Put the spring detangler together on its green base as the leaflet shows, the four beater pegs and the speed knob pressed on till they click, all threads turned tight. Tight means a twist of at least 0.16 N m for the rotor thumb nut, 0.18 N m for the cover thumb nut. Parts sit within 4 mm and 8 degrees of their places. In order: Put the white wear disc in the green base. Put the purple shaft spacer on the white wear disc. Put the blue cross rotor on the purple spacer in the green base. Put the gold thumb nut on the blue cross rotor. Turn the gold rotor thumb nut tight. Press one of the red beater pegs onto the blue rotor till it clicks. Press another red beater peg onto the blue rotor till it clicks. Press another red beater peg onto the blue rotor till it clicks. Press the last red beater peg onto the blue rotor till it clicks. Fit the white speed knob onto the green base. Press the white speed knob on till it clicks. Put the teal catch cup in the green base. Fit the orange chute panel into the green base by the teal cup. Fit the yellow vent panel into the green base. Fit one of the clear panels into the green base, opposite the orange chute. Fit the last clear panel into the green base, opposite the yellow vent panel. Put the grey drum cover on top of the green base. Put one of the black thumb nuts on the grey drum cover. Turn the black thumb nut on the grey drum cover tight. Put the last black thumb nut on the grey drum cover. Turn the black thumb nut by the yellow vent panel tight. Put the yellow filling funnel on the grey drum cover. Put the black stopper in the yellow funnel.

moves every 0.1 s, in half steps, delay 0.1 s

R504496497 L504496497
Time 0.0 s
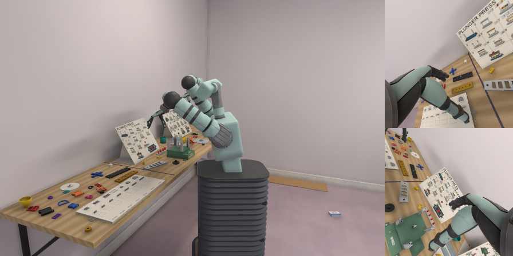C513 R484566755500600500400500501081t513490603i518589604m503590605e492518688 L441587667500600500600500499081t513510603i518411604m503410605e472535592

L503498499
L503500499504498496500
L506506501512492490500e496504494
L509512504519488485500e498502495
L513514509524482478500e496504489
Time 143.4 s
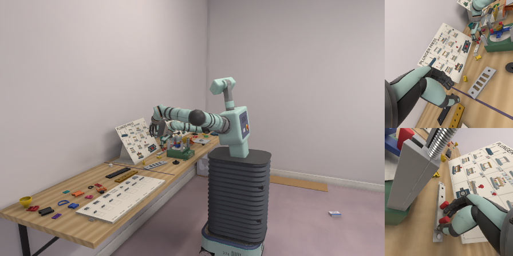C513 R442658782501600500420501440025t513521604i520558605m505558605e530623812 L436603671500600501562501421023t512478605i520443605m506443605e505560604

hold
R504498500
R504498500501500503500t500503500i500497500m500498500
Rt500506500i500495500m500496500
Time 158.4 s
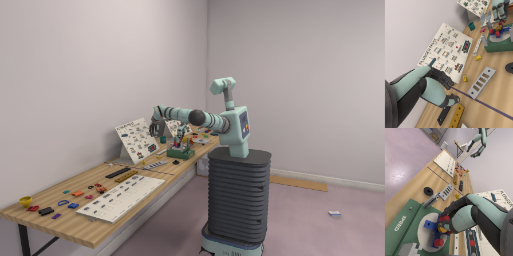C513 R478629752500600500435500424006t513529604i521546605m505548605e533612825 L436603671500600501562501421023t512478605i520443605m506443605e505560604

R510532498500496500500
R504516500
hold
hold
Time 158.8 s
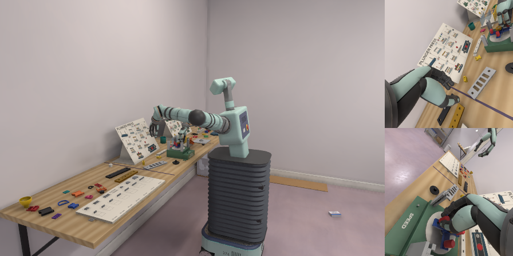C513 R479636752500600500438500422006t513529604i521546605m505548605e536617824 L436603671500600501562501421023t512478605i520443605m506443605e505560604

hold
R504498502
R504504502
R503506504
R504506502
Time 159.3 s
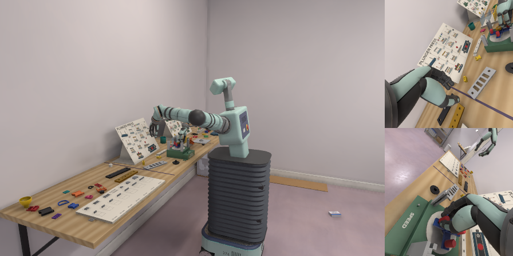C513 R479636752500600500438500422006t513529604i521546605m505548605e536617824 L436603671500600501562501421023t512478605i520443605m506443605e505560604

R502506501
R502508501
hold
hold
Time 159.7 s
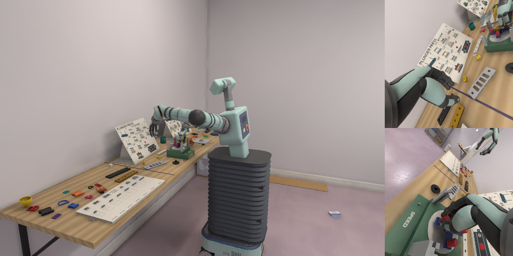C513 R479638752500600500438500422005t513529604i521546605m505548605e537619824 L436603671500600501562501421023t512478605i520443605m506443605e505560604

R502502501
Rt503512496i497492497m500494497
hold
R504504502t503516494i497491496m500492496
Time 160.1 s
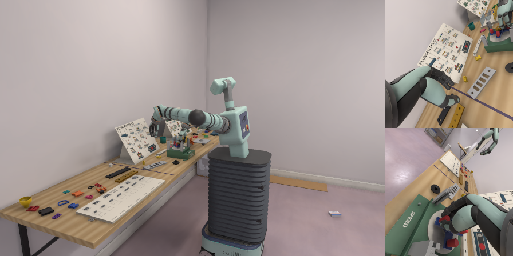C513 R479638752500600500438500422005t513529604i520546605m505548605e537619824 L436603671500600501562501421023t512478605i520443605m506443605e505560604

R504510502i498490496
R502514501t503517494
R504516502
R503516504
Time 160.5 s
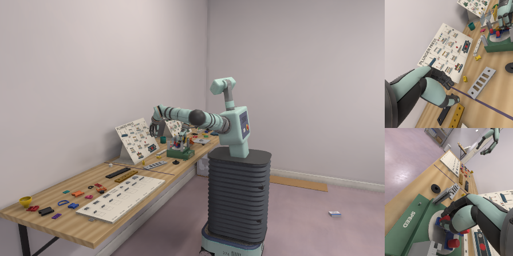C513 R479639752500600500438500422005t513529604i521545605m505548605e537619824 L436603671500600501562501421023t512478605i520443605m506443605e505560604

hold
hold
R504500502
R504492502t502513496i498493498m500494498e497502496
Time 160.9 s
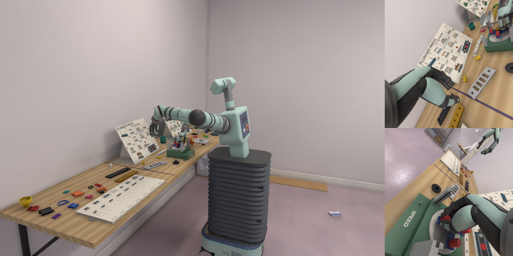C513 R479640752500600500438500422005t513529604i521545605m505548605e537620824 L436603671500600501562501421023t512478605i520443605m506443605e505560604

R502492501t500504499i499498499m500498499
Rt500499500i500500499m500500499
Rt500499500i500501500m500501500
Rt500498500i500502500m500502500
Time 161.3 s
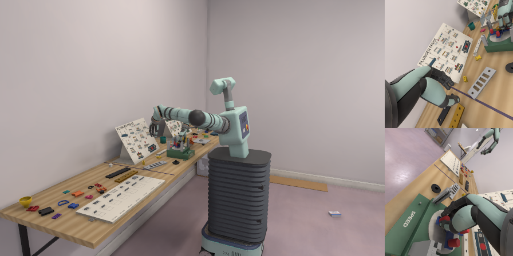C513 R479639752500600500438500422008t513528604i521546605m505549605e537620823 L436603671500600501562501421023t512478605i520443605m506443605e505560604

Rt500498500i500502500m500502500
Rt500494500i500507500m500506500
Rt500494500i499510500m500507500
Rt500496500i499508500m500505500
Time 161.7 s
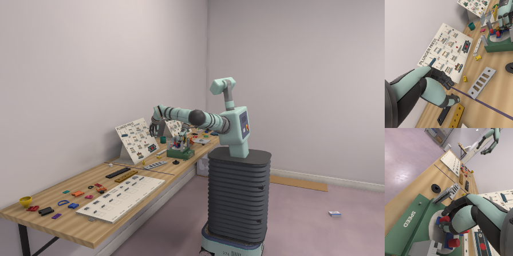C513 R479639752500600500438500422015t513524604i521551605m505553605e537620823 L436603671500600501562501421023t512478605i520443605m506443605e505560604

hold
R504494502
R504476502
R501456503
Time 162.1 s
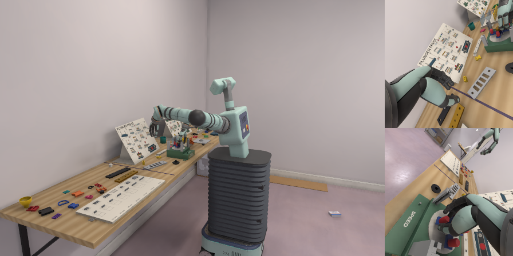C513 R480638752500600500438500422023t513521604i520557605m505557605e537620823 L436603671500600501562501421023t512478605i520443605m506443605e505560604

R492446507500506500500
R482446513500512500500t500498500i500503500m500503500
R469458527501520503500t500492500i500508500m500508500
R458472535503528504500t500491500i500509500m500509500
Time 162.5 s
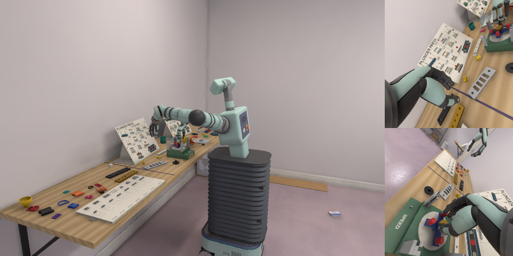C513 R476628754500600500433500426025t513521604i520558605m505558605e534612825 L436603671500600501562501421023t512478605i520443605m506443605e505560604

R455478536503528504500
R459482533503526504500
R471486526502520501500e494494495
R483490516502514501500
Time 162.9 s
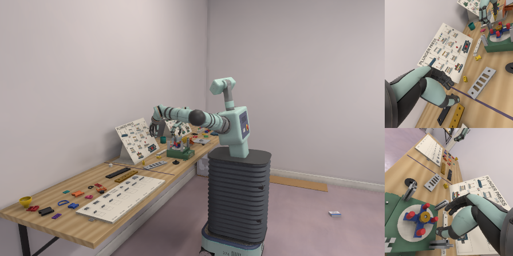C513 R467624762499600502419500441041t513513604i520566605m505566605e532607826 L436603671500600501562501421023t512478605i520443605m506443605e505560604

R492494507
hold
hold
hold
B501502500
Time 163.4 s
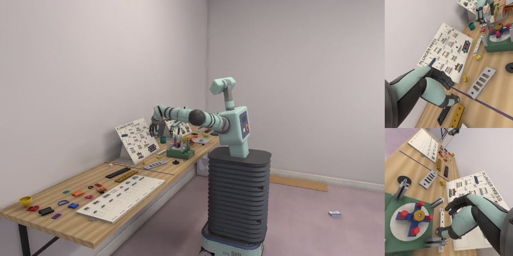C513 R465623763499600503417500444041t513513604i520566605m505566605e531606825 L436603671500600501562501421023t512478605i520443605m506443605e505560604

B502508500
B504516500
L498500495500500500500 B507524500
B509532500
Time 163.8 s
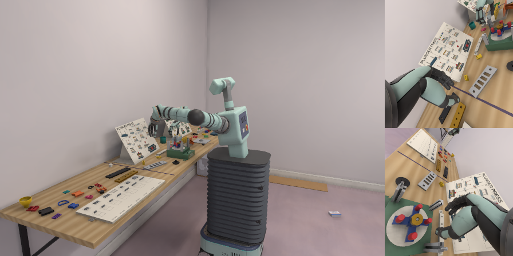C513 R462623760498600502417500444041t513513604i520566605m505566605e529606822 L433603668499600500562500421023t512478605i520443605m506443605e503560601

R498498495 B510539500
B512545500
B514551500
B515557500
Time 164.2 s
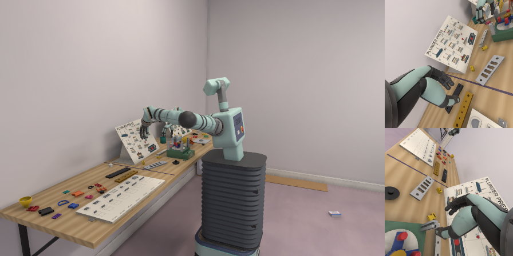C513 R450623745499600503417500444041t513513604i520566605m505566605e518606809 L421603653500600500562500421023t512478605i520443605m506443605e492560588

B516561500
B517564501
B518566501
B518568500
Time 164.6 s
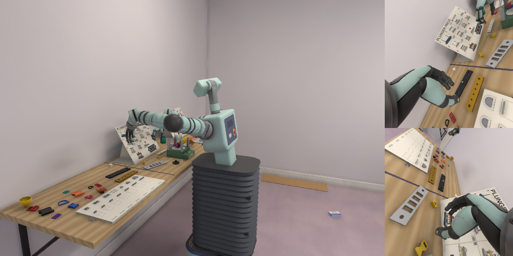C513 R432623722499600503417500444041t513513604i520566605m505566605e501606788 L403603630500600500562500421023t512478605i520443605m506443605e475560567

B518568500
B518566500
B517564500
B516561500
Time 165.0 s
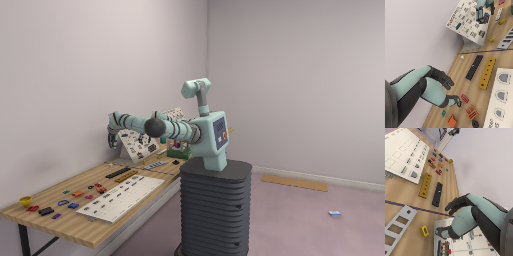C513 R413623698499600503417501444041t513513604i520566605m505566605e482606764 L384603606500600501562501421023t512478605i520443605m506443605e456560543

L505494503 B516557500
B514552500
B512547500
B511540500
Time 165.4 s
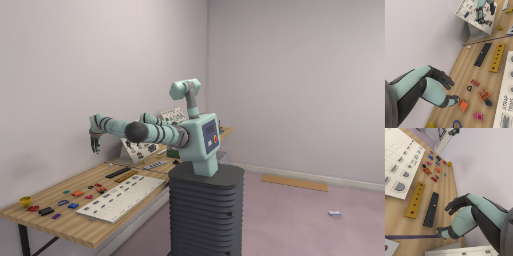C513 R398623679499600503417501444041t513513604i520566605m505566605e466606743 L369603587500600500562500421023t512478605i520443605m506443605e440560522

B509533500
B507525500
B505517500
B502508500
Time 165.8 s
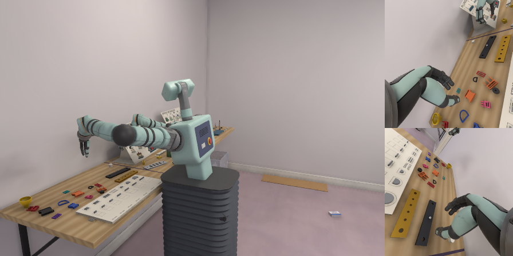C513 R389623668499600503417501444041t513513604i520566605m505566605e456606731 L360603576500600501562501421023t512478605i520443605m506443605e430560510

hold
hold
hold
hold
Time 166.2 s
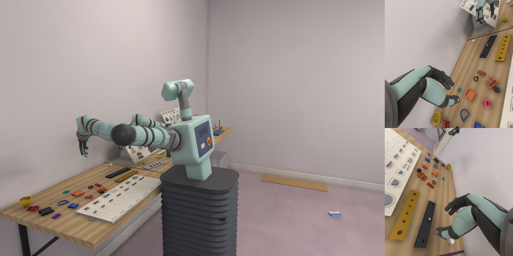C513 R389623668498600503417500444041t513513604i520566605m505566605e455606730 L360603575499600500562501421023t512478605i520443605m506443605e429560508

R498500499
R489506508502508501500
R479514521502516501500
R466526532502524501500
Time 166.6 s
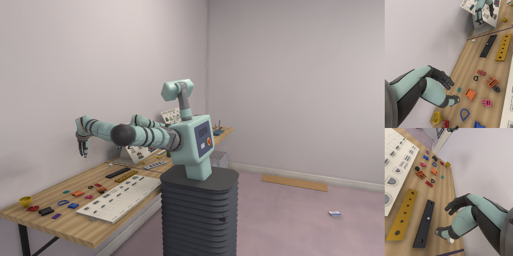C513 R386624669499600503415501448041t513513604i520566605m505566605e455607729 L359603575500600500562500421023t512478605i520443605m506443605e429560508

R454534539503530504500
R447538543504534504500
R446540542505536503500
R446540542505536503500
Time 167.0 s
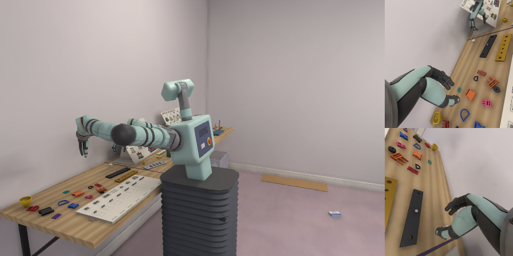C513 R376632677499600506405501468041t513512604i520567605m505566605e454609727 L360603575500600500562500421023t512478605i520443605m506443605e429560508

R446540545505536503500
R446538545505536503500
R447538543505536503500
R452534539505532503500
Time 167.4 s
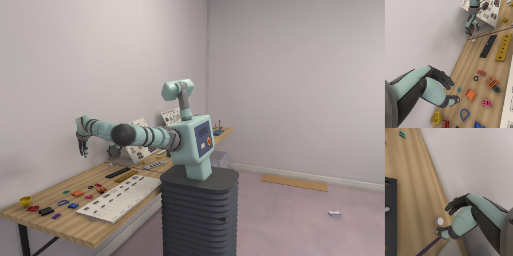C513 R363642687501600509400501495041t513512604i520567605m505566605e450611722 L360603575500600500562500421023t512478605i520443605m506443605e429560508

R460528531504526502500
R472518524504520502500
R483510516503514504500
R494504508
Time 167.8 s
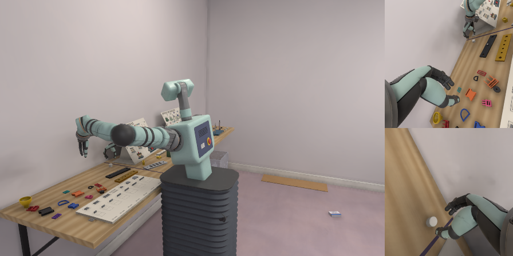C513 R355648693503599512401501513041t513512604i520567605m505566605e446610715 L360603575500600500562500421023t512478605i520443605m506443605e429560508

hold
hold
hold
R502514501
R502534501
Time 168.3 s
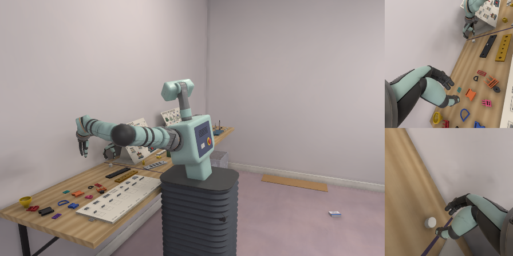C513 R354649693502599512401500514041t513512604i520567605m505566605e446611714 L360603575500600500562501421023t512478605i520443605m506443605e429560508

R503544499
R503546499
R504540500
R504526502502500501500
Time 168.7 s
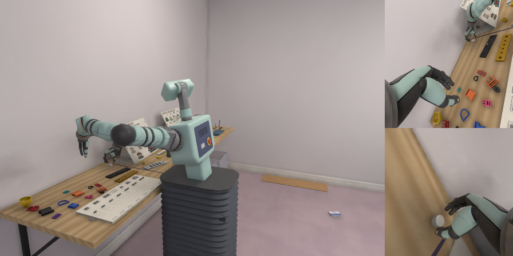C513 R354658693502599512401500514041t513512604i520567605m505566605e446614712 L360603575500600500562500421023t512478605i520443605m506443605e429560508

R504512502
hold
hold
R503496499
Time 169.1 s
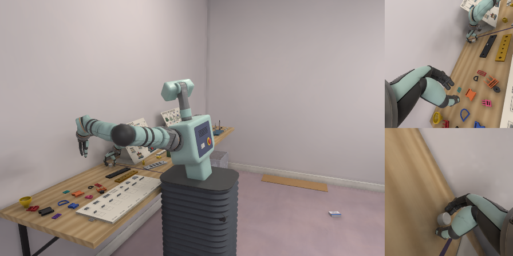C513 R354662693502599513401500514041t513512604i520567605m505566605e447616711 L360603575500600500562501421023t512478605i520443605m506443605e429560508

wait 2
Rt500506500i500495500m500495500
hold
Ri500495500
Rt500504500i500495500m500496500
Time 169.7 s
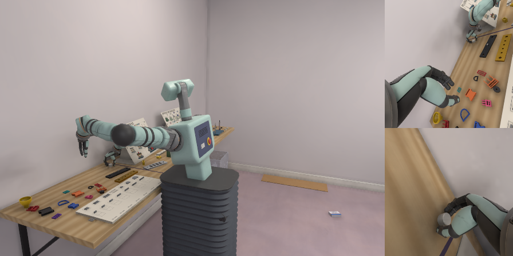C513 R354662693502599513401500514033t513517604i520563605m505562605e447616711 L360603575500600500562500421023t512478605i520443605m506443605e429560508

Rt500504500i500495500m500496500
Ri500495500m500496500
Rt500504500i500495500m500496500
Rt500504500i500495500m500496500
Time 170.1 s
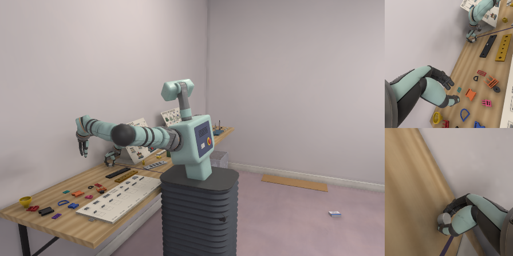C513 R354662693502599513401500514024t513521604i520557605m505558605e447616711 L360603575500600500562500421023t512478605i520443605m506443605e429560508

Rt500504500i500494500m500496500
Rt500499500i499499500m500496500
Rt500503499i499498499m500499500
Rt500508498i499497499m500499499
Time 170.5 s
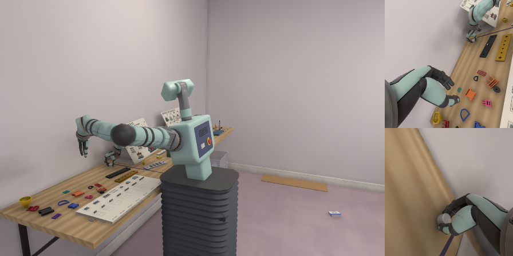C513 R354662693502599513401500514021t513521605i520554606m505554605e447616711 L360603575500600500562501421023t512478605i520443605m506443605e429560508

hold
Rt500508498i500496499m500498499
Rm500497499
Rt501507499i499495499
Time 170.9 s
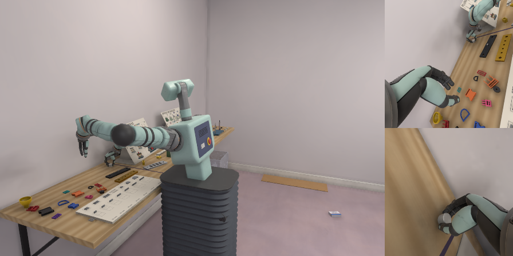C513 R354662693502599513401500514019t512523604i521554606m505556605e447616711 L360603575500600500562500421023t512478605i520443605m506443605e429560508

hold
R504490502
R504476502
R503460499
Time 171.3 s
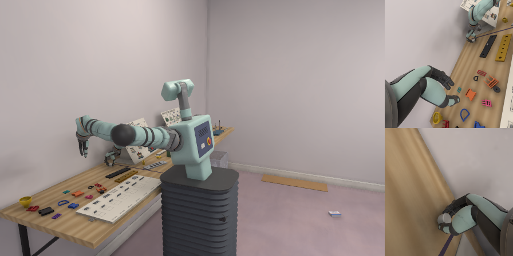C513 R354661693502599512401500514019t513523605i520554606m505555605e447615711 L360603575500600500562500421023t512478605i520443605m506443605e429560508

R502444501
R508434497500498500500
R515432492500492500500
R526438479500484500500
